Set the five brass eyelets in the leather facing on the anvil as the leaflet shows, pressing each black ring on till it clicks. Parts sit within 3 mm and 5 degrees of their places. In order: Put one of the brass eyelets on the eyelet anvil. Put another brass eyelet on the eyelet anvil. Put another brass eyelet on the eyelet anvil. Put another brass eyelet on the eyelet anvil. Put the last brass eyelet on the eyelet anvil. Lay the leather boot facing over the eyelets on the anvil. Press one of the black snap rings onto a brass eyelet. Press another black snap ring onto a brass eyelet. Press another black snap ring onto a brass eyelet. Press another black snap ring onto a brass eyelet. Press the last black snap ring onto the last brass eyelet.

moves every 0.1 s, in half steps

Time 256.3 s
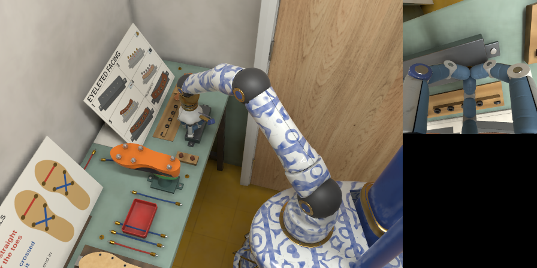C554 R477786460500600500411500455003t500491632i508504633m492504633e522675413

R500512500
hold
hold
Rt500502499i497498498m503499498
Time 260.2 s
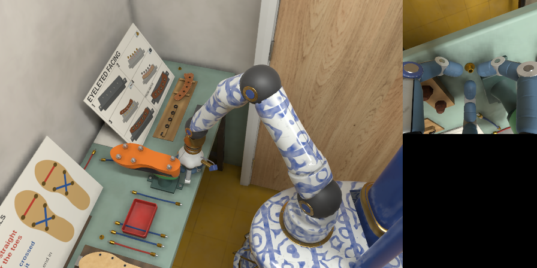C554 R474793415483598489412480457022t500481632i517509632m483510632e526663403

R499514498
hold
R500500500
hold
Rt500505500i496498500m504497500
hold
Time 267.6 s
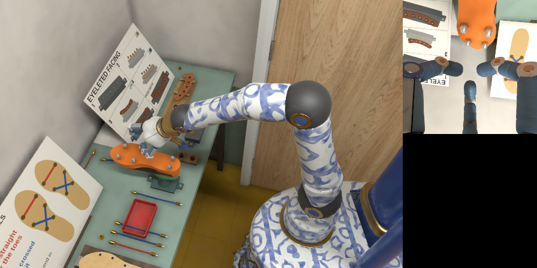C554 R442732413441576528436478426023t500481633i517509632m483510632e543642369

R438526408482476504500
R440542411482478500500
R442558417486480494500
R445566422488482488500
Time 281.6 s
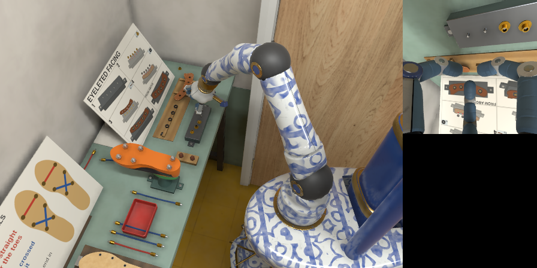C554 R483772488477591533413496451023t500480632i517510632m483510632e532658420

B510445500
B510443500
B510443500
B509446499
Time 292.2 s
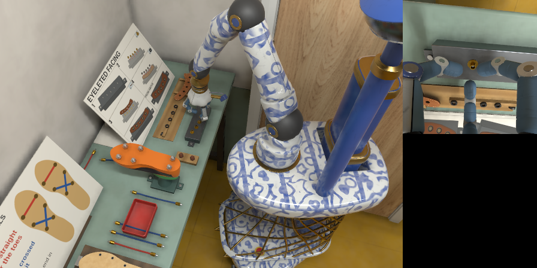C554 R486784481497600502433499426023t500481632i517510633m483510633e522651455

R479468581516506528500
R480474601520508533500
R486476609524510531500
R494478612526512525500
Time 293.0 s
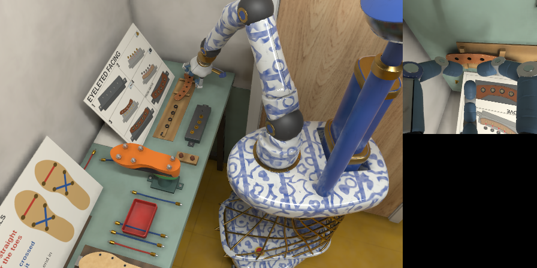C554 R482776522475592532422500438023t500481632i517510633m483510633e525654463

R469518597492520475500e407564527
R451522579479514475500
R435520563470508479500
R429518550467502483500
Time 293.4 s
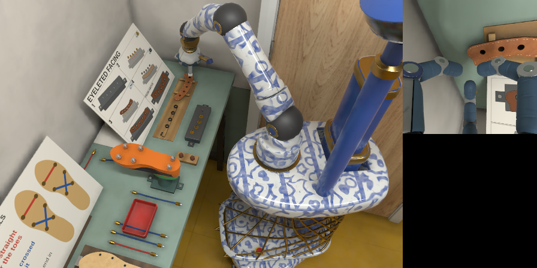C554 R473780541496597522416508447023t500481632i517510633m483510633e510670472

R431514540469500486500
R441510529475498490500
R459504520483498493500
R480500510
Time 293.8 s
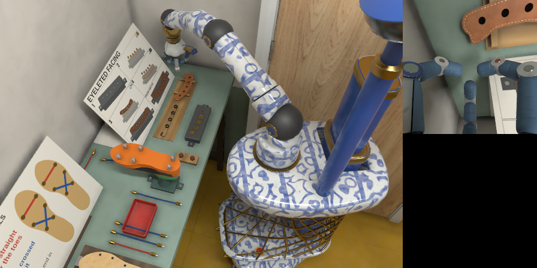C554 R461782546504600503417505444023t500481632i517510633m483510633e503692483

R493500503
hold
hold
Rm497501507
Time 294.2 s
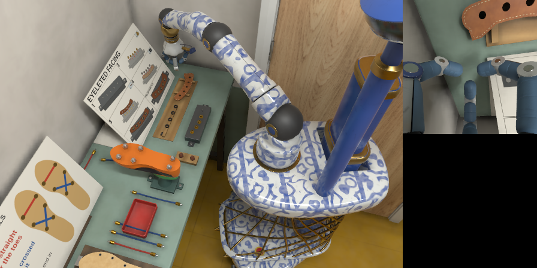C554 R460783547504600503417505444023t500481632i517510633m483510633e503693483

R500498500m481511508
Rm476513507
Rm478513506
Rm485509504
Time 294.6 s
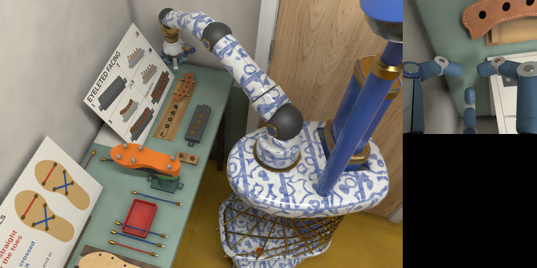C554 R460782547504600503417505444040t500481632i517510633m461523642e503693483

Rm490506504
Rm491505503
Rm491505503
Rm491505502
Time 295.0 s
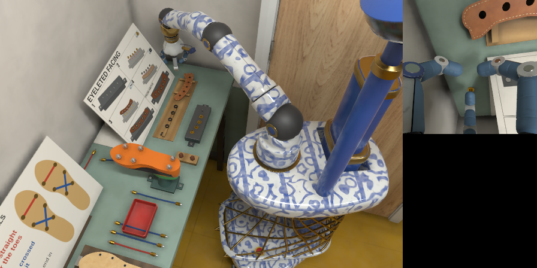C554 R460782547504600503417505444048t500481632i517510633m451529646e503693483

Rm491505502
Rm491505501
Rm491505500
R500500500m491505499
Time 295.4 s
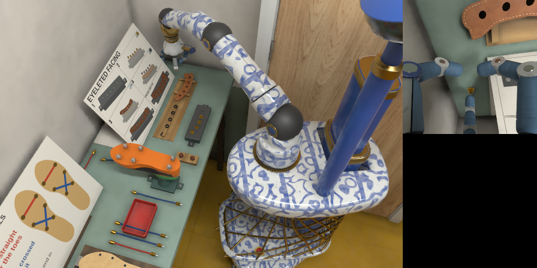C554 R460782547504600503417505444057t500481632i517510633m439536648e503693483

R498504501m491505499
R496508502
R495512503
R495512503
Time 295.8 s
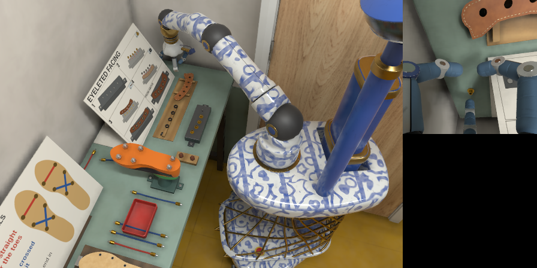C554 R459784547504600503417505444063t500481632i517510633m431540647e502695484

R495510503
R496508502
R498506501
hold
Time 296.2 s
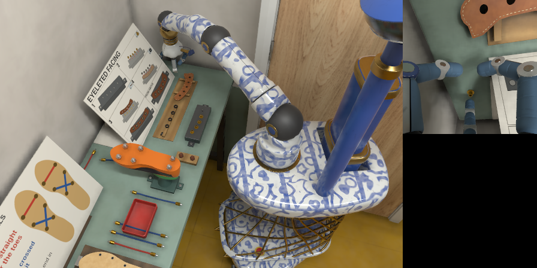C554 R458786548504600503417505444063t500481632i517510633m431540647e502697484

hold
hold
R500506500
R500512500
R500516500
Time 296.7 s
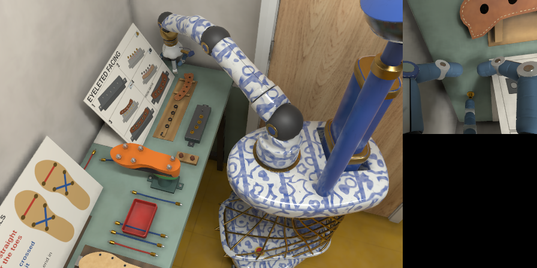C554 R458788548504600503417505444063t500481632i517510633m431540647e502698484

R502514499
R505510497498502501500
R511504495498504501500
R518500491500504500500
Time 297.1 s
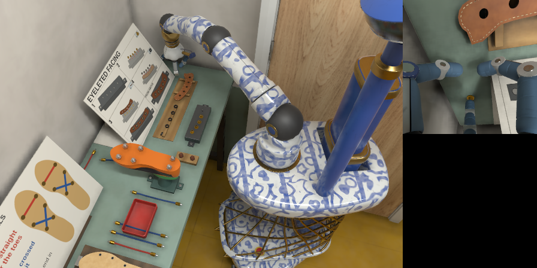C554 R460789547504600502416504446064t500481632i517510633m429541646e502697485

R523500489499506498500m502499501
R528500489499506498500m503498501
R528500489497506499500m504498501
R528500489497506499500m505497501
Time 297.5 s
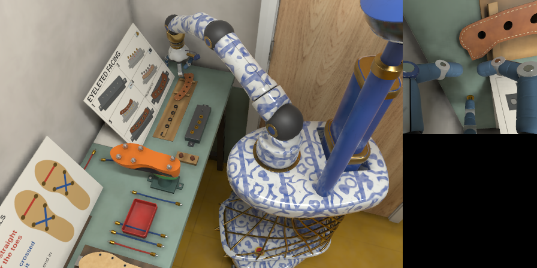C554 R465789545504600501414504449063t500481632i517510633m431540647e504692484

R528500489497508499500
R530500488499508498500m503498501
R530500488499508498500m501499502
R530500488497506499500m499500501
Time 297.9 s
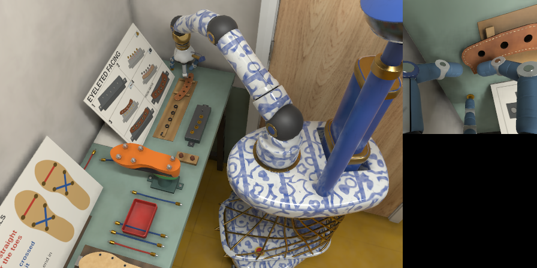C554 R471789542504600501411504454063t500481632i517510633m431540647e507686482

R528500489497506499500m498500501
R525500488497506499500m499500501
R525500488498506496500
R524500491498506496500m502499500
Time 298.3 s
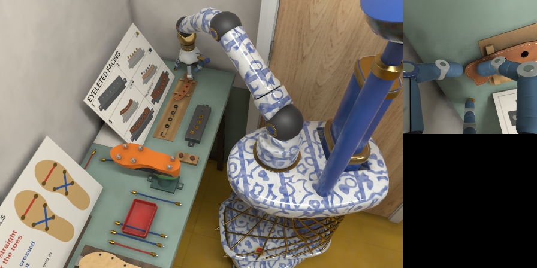C554 R477789540505600500409504458065t500481632i517510633m428541647e509682482

R521500492497506499500m504499500
R518500491497506499500m500501497
R514498493m500501497
R507490497m502499498
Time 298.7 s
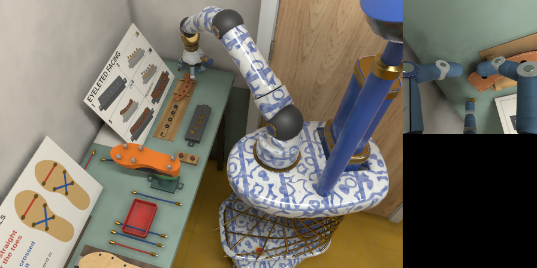C554 R480789539505600499408504461064t500481632i517510633m429541645e511680481

R503480501m502499501
R500476500m501499502
R500478500
hold
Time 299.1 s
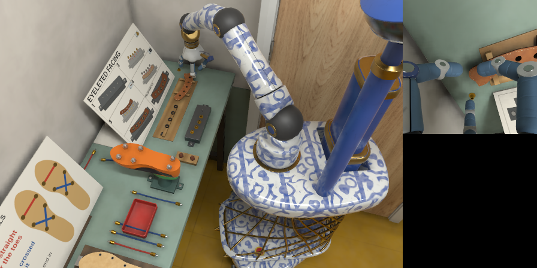C554 R480784539505600499408504461064t500481632i517510633m430540646e511678480

hold
hold
R493496503501502502500t500487503m503498500
R485492510t500491500m508495500
R475492517502504504500t500496500m511494500
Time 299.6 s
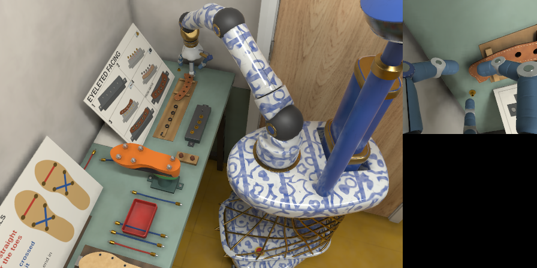C554 R479783540504600499408504462066t500472634i517510633m434538647e511678480

R470492521502504504500m510494500
R463494524503506505500m510494500
R456494528501506506500m511494500
R455498531501506506500t500492505m511494500
